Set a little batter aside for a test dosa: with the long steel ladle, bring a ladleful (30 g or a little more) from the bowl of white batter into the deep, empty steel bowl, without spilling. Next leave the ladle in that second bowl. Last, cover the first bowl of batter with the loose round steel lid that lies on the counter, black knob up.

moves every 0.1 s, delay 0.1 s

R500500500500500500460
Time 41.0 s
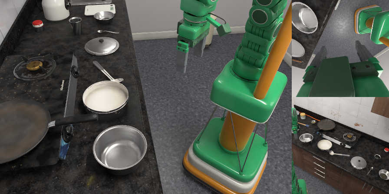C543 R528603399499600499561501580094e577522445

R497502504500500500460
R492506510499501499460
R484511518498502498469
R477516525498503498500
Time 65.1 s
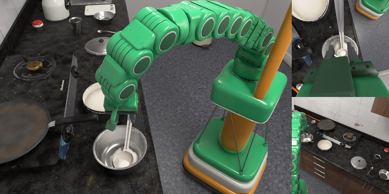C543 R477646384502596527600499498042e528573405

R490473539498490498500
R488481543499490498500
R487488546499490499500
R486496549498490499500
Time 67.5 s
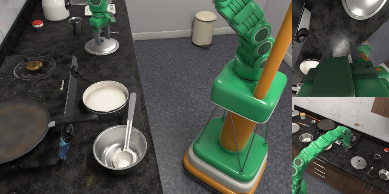C543 R443648513498600504555498584056e510562502

R487507550499489499500
R488507549498489499500
R488510546498490499500
R487512543499491500500e482532519
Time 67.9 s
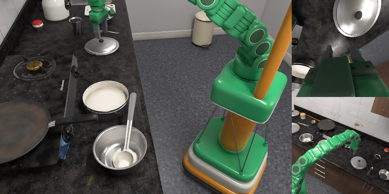C543 R438652535499600501540500592056e503572514

R490518538500494500500e483534518
R491523533500496500500e485532518
R492524527e490522522
R494526521e493516520
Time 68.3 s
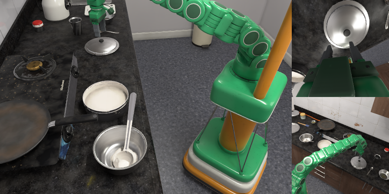C543 R433661551500600499532500595056e495587523

R496520516
R496514511
R498507506
hold
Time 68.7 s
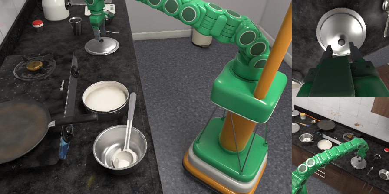C543 R431669558500600500532500595056e492594529

hold
hold
R500505501
R500511502
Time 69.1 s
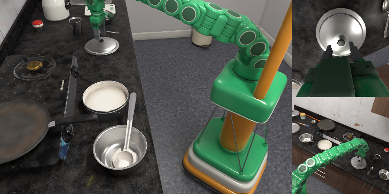C543 R431669558500600500532500595056e492594530

R500515501
R500517500
R500514500
R501509500
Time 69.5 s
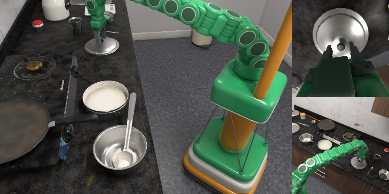C543 R431676559500600500532500595056e492597530

R501504500
hold
hold
R500499500500500500460
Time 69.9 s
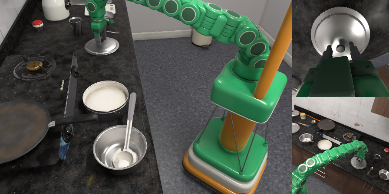C543 R431677559500600500532500595056e492598530

R500500500500500500460
R500500500500500500460
R500500500500500500460
hold
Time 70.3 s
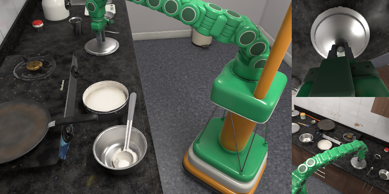C543 R431677559500600500532500595027e492598530

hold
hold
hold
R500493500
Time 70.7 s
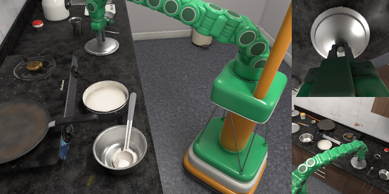C543 R431677559500600500532500595027e492598530

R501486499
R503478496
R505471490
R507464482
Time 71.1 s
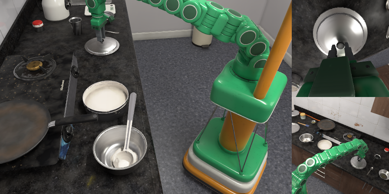C543 R432671557500600500532500595028e493594530

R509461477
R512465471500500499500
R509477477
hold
